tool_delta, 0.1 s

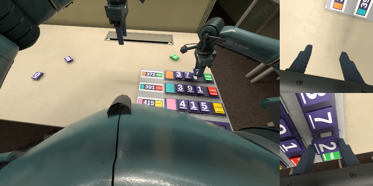R 309 383 379, 26 97 -2, 10 -1 100, 48. L -76 241 445, 0 100 1, -12 1 -99, 58. Base. Head -8 58. Camera 448, 0 85 53, 100 0 0

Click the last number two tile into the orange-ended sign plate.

R499500503500500501490 L500500500 B500500500
